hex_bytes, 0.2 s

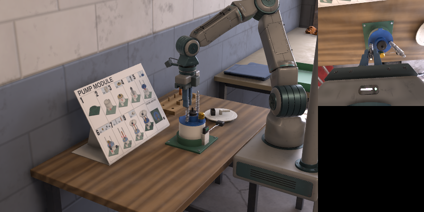R 103 624 1582, 1 100 0, 54 0 84, 14. Base. Camera 808, 0 37 93, 100 1 0

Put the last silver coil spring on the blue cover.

7FF801816800800800FFF800800800
